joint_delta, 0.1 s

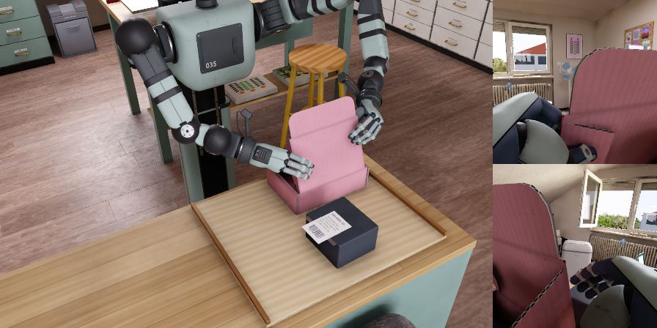R joints 123 15 11 97 -43 13 -9, 581 -25 1026, 5 77 -64, 94 18 29, 66, tips 10 -2 104, 18 77 106, 3 77 106, -11 77 102. L joints 124 38 11 103 -44 8 -19, 578 136 1045, 19 -83 -53, -94 -1 -33, 1, tips 13 -25 103, 17 -38 104, 3 -39 105, -10 -41 100. Torso joints 750. Base. Camera 1296 -502 1683, -72 34 -60, 47 88 -5

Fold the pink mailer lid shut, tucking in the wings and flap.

R476502488541432575382499t505501501i500501500m500500500r500500500 L440526501535398542342499t505466483i498518489m502513492r500501500 B500500500
